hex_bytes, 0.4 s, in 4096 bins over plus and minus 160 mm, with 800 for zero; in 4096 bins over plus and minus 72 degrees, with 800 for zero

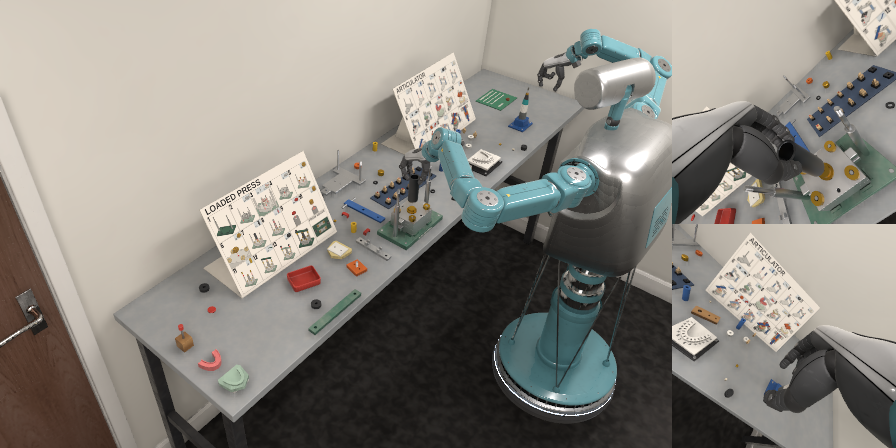R 784 1091 2089, 0 100 1, -74 -1 67, 25, tips 15 19 124, 15 74 126, 7 43 74. L 252 1180 1630, 0 100 0, 75 0 -67, 26, tips 15 -26 124, 25 -67 126, 7 -68 125. Base. Camera 1388, 0 64 76, 100 0 0

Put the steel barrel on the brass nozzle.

800800800800800800BED80080080080080080080080080080280093E7FE7FF7F1E2B800800800800800800800800800800800800
